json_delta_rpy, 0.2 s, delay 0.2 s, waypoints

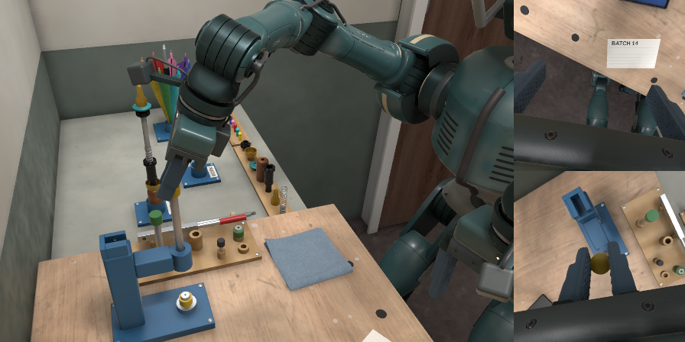R 646 -137 1070, 36 -21 -91, -51 -86 0, 20. L 443 224 1030, 0 0 -100, 0 -100 0, 110. Base. Camera 824 343 1440, -46 -68 -57, -83 55 1

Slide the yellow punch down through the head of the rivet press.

{"right": {"position": {"x": -0.4, "y": -0.2, "z": -43.8}, "rotation": {"roll": 0.0, "pitch": 0.0, "yaw": 0.5}, "grip": 0.09}, "left": {"position": {"x": -0.1, "y": 0.0, "z": 0.0}}, "base": {"forward": -0.3, "left": 0.3, "turn_left": 0.0}}
